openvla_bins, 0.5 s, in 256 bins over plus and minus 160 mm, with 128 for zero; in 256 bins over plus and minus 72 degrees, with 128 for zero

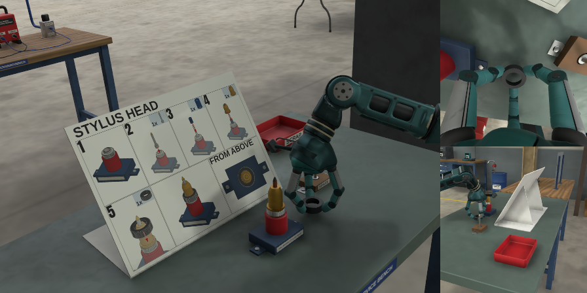R 198 121 1021, 8 90 43, 87 -27 42, 38, tips 0 -27 152, 24 14 151, -24 14 151. Camera 1448, -8 -90 -43

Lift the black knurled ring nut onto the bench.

128 134 131 128 128 128 67 128 112 134 146 141 138 110 139 137
